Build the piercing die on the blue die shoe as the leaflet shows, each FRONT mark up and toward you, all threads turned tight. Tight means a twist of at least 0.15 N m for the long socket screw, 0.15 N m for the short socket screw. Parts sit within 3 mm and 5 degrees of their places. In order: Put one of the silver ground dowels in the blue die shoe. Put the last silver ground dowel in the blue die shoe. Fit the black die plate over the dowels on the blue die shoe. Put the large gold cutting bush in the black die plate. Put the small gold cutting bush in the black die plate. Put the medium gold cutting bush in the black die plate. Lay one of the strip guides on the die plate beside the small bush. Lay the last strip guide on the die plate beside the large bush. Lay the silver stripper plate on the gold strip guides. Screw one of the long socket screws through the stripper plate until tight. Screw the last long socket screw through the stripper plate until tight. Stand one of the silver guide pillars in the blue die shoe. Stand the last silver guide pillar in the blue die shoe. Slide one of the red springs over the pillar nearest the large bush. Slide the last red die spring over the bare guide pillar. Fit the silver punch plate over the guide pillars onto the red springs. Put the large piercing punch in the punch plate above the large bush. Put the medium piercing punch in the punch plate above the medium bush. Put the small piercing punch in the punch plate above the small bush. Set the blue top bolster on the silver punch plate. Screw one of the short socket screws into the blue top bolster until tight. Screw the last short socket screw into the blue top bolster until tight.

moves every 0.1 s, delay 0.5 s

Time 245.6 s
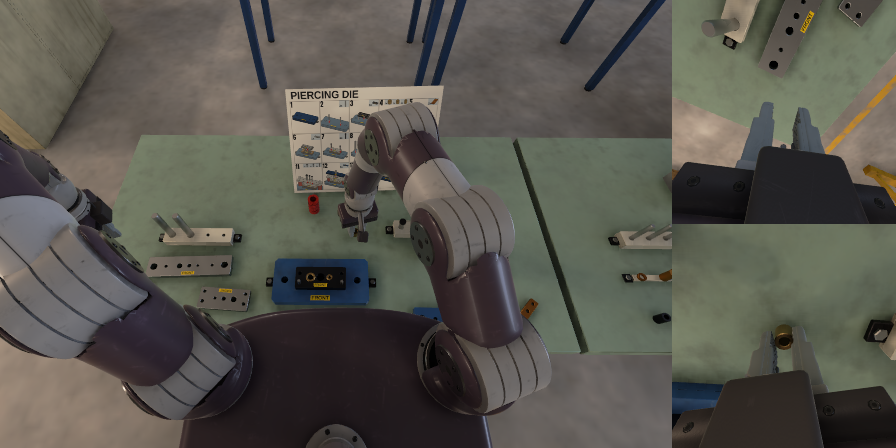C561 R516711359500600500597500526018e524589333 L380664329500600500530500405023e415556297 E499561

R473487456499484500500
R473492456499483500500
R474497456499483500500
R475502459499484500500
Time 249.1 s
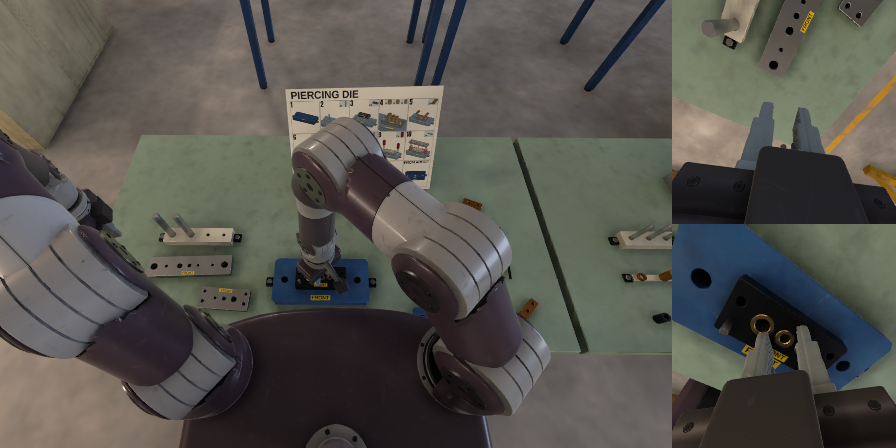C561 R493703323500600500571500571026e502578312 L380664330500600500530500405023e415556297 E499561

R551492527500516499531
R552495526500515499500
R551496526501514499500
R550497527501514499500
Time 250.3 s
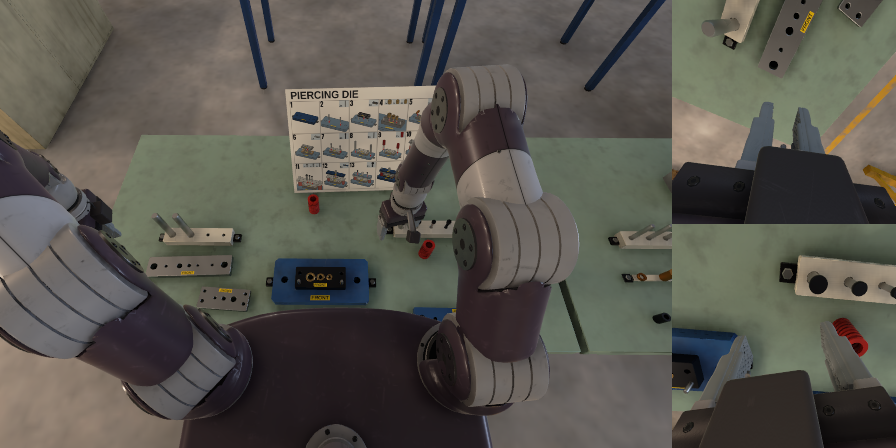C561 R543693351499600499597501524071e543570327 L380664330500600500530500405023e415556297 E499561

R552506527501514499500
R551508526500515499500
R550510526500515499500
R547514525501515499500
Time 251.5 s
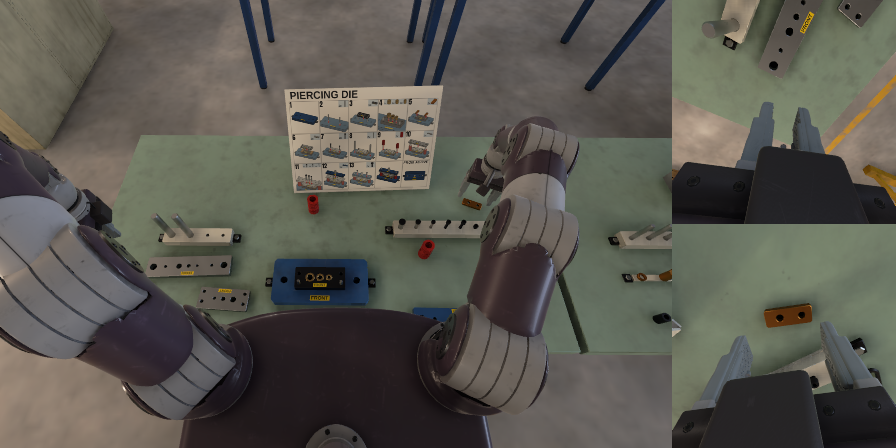C561 R603705383499600499592500461071e580602335 L380664329500600500530500405023e414556297 E499561

R500507499501501500500
R500514499
R500516499
R500514500
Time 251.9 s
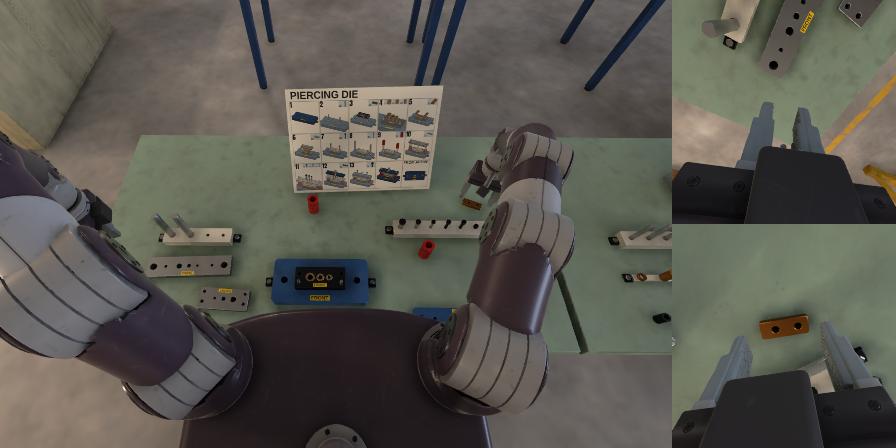C561 R605707384500600499592500460071e581606335 L380664329500600500530500405023e415556297 E499561

R500507499
hold
R500499499
R500499499501500500460
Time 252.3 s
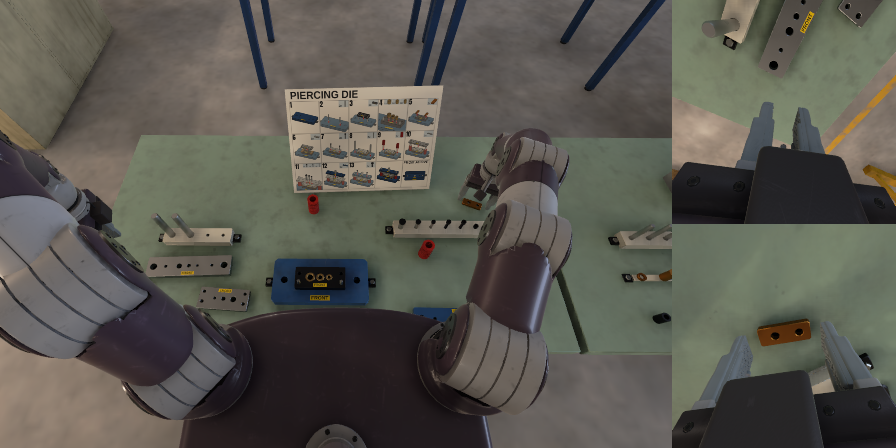C561 R605711384500600500591500459071e581609335 L380664329500600500530500405023e415556297 E499561

R500499499501500500460
R500499499500500500460
R500499499500500500490
R500499499500500500490
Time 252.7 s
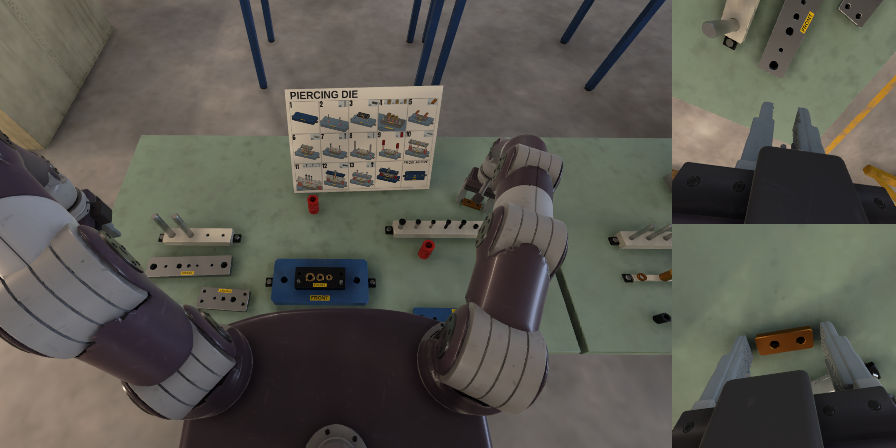C561 R605714383500600500591500459071e581613335 L380664329500600500530500405023e415556297 E499561

R500499499500500500490
hold
hold
R498485498500501500500
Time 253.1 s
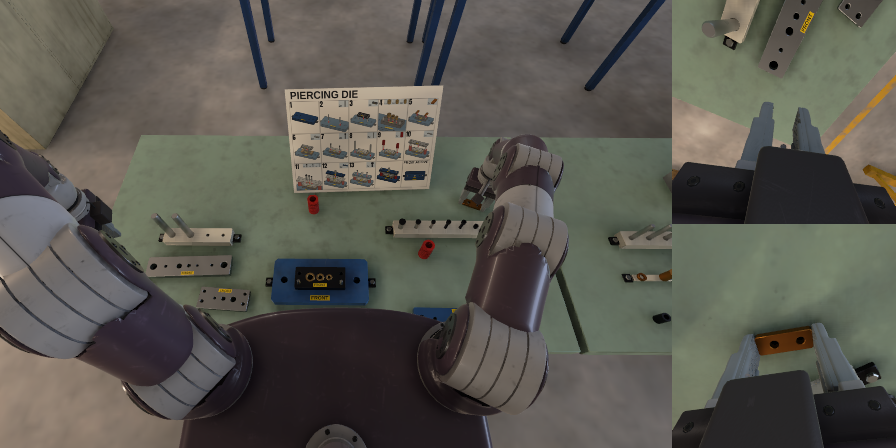C561 R605714384500600501591500459055e581613335 L380664329500600500530500405023e415556297 E499561

R493471495500503500500
R480464486500508500500
R466464477500514500500
R456468471499517501500
R450476468499518501500
R449484468499518501500
R448488467499517501500
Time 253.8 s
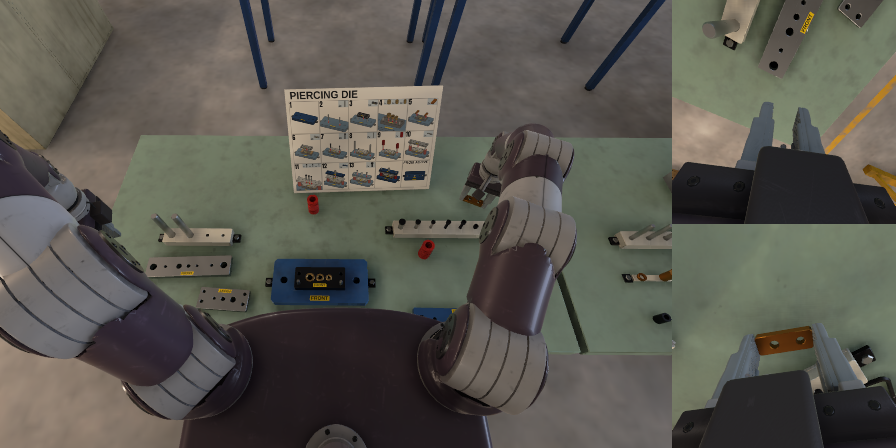C561 R602707382500600501590500455055e580605335 L380664329500600500530500405023e414556297 E499561

R449491467499517502500e471475495 Le500501501
R449493467499517502500
R447495467500517501500
R446497469500517501500
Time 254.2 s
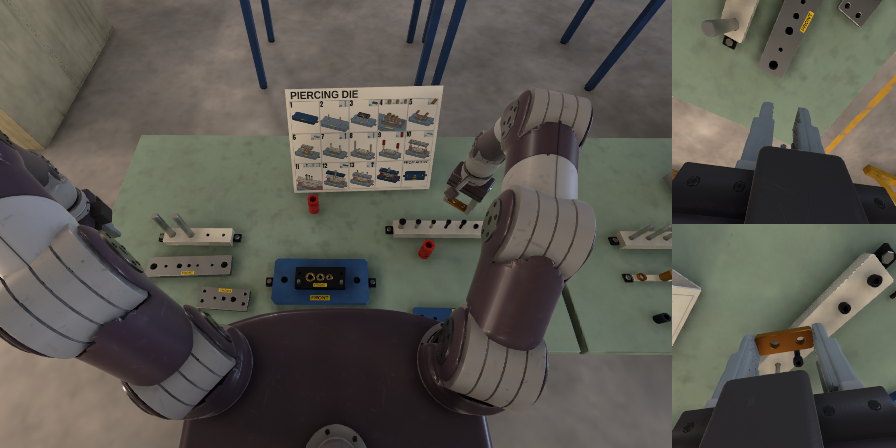C561 R583695370501600502575500434055e571582332 L380664330500600500530500405023e415556297 E499561

R444498476500517502500
R441499482499517502500
R439501485499518501500
R440502485500517501500
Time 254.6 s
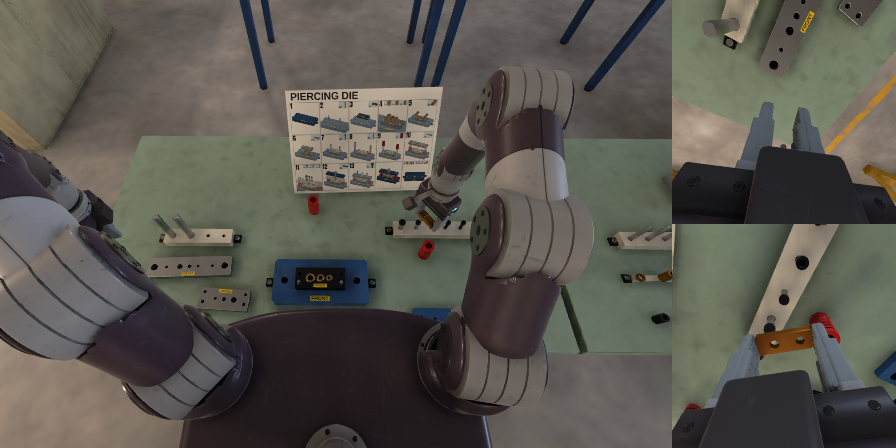C561 R560692356501600501555500417055e557572328 L380665330500600500530500405023e415557297 E499561

R440504482500516502500
R444505477500516502500
R461506462500514502500
R479507451500510502500
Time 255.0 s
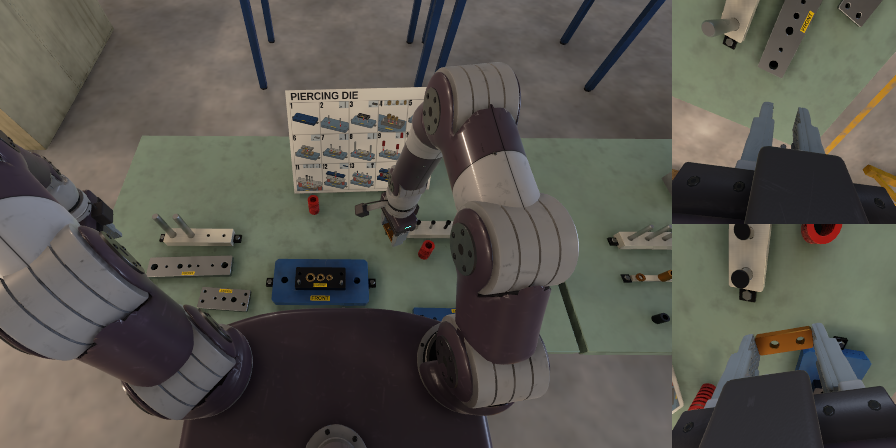C561 R535692347501600501531500405055e540568325 L380665330500600500530500405023e415557297 E499561

R491510458500506501500
R498512472
R500508485
R501502494
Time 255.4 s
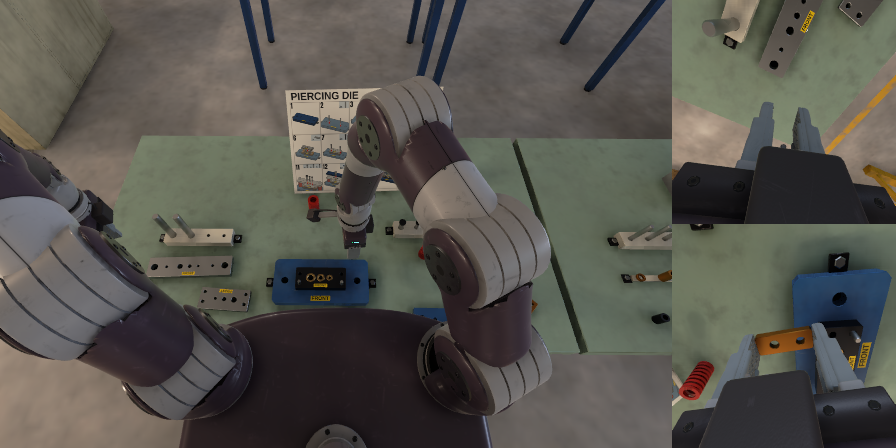C561 R510694338501600501507501400055e521570320 L380665330500600500530500405023e415557297 E499561

R501500498
hold
hold
hold
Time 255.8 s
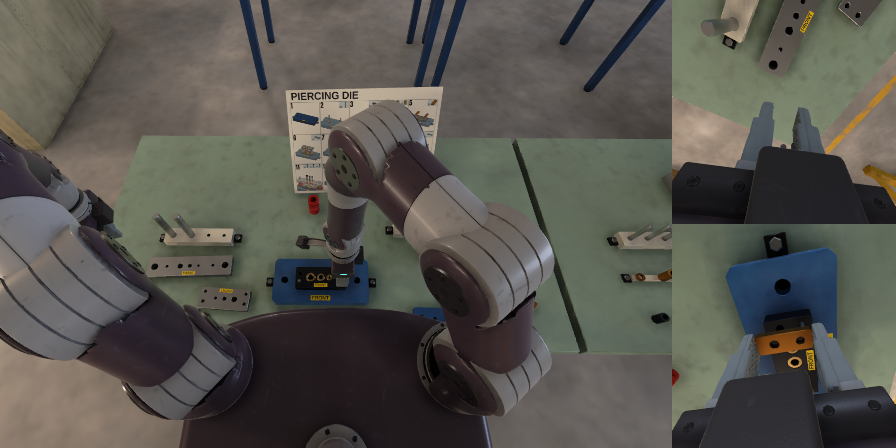C561 R506698323501600501499501400055e513572313 L380665330500600500530500405023e415557298 E499561

hold
R502499499
hold
hold
hold
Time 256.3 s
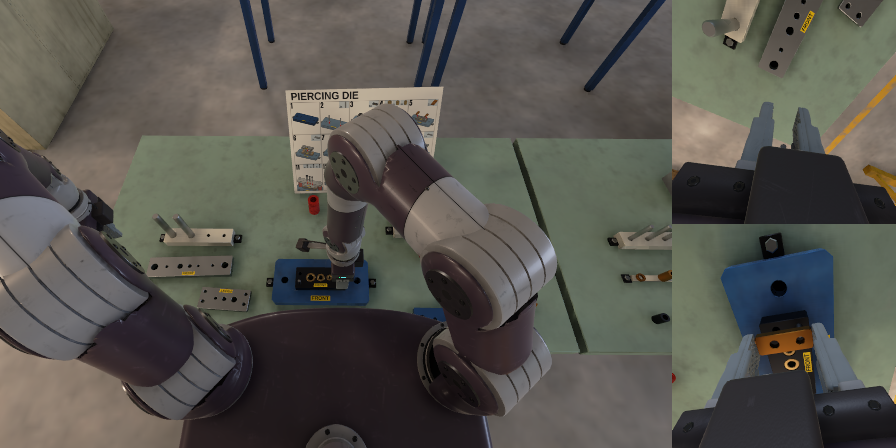C561 R506699323501600501499501400055e513573312 L380665330500600500530500405023e415557297 E499561

R500504499499501500500
R500508499
R500506499
R501501499500500500500
hold
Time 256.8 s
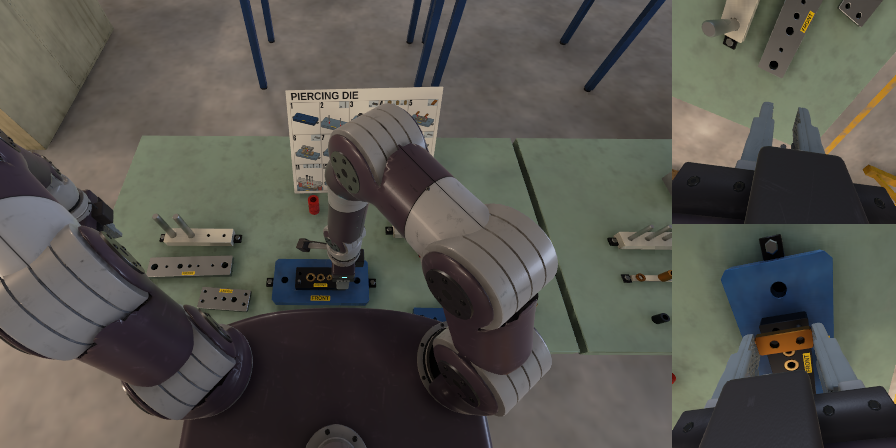C561 R506699323501600501499501400055e513573312 L380665330500600500530500405023e415557297 E499561

hold
R501506499
R501511499
R501508499
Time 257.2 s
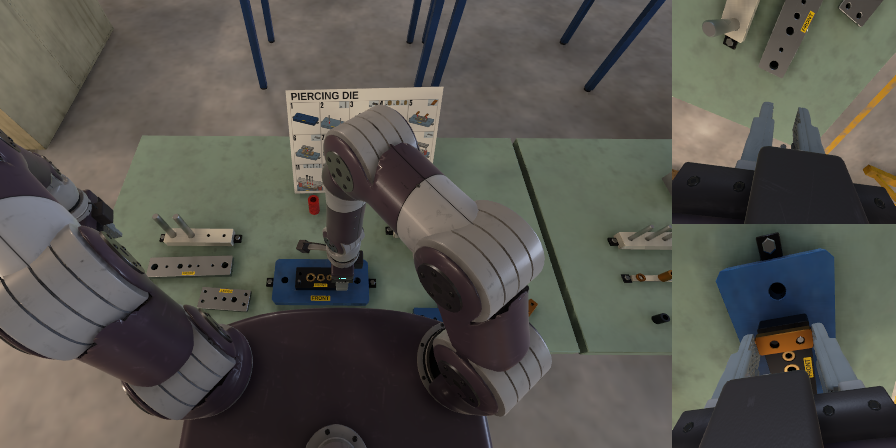C561 R506701322501600500498500400055e511575314 L380665330500600500530500405023e415557297 E499561

R501502499500500500500
hold
hold
R501501499500500500510
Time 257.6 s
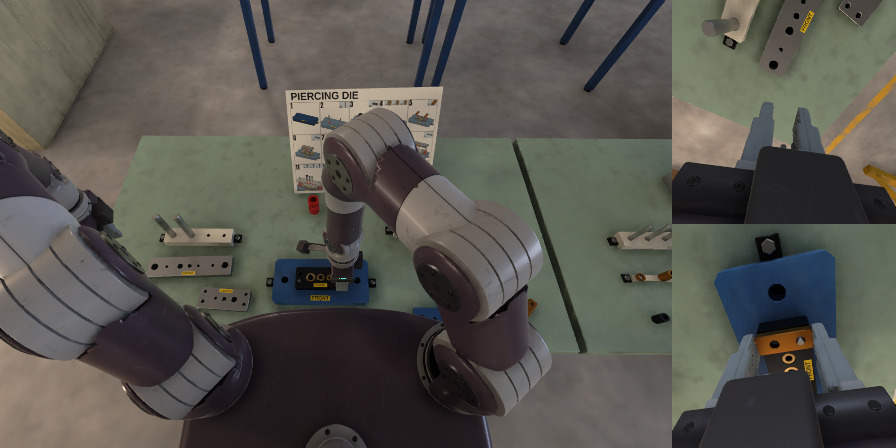C561 R506703323501600499498499400055e511576314 L380665330500600500530500405023e415557298 E499561

R501501499500500500507
hold
hold
hold
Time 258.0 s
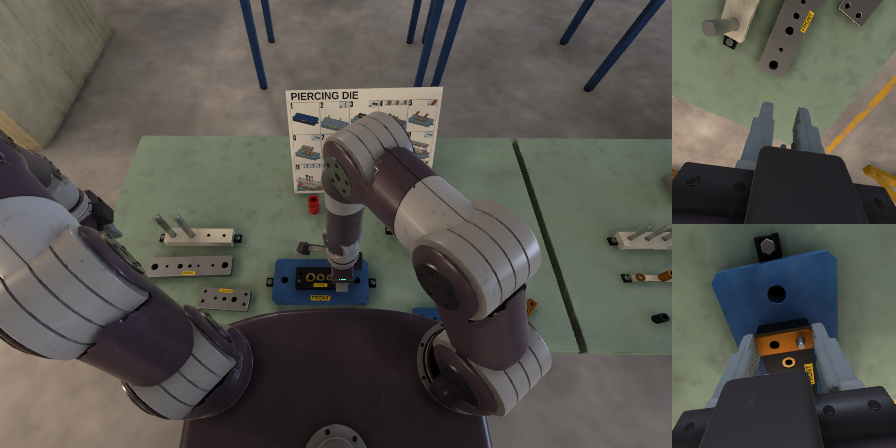C561 R506704323501600499498499400055e511578315 L380665330500600500530500405023e415557298 E499561

hold
R501490499
R501481500
R501477499
R501479499
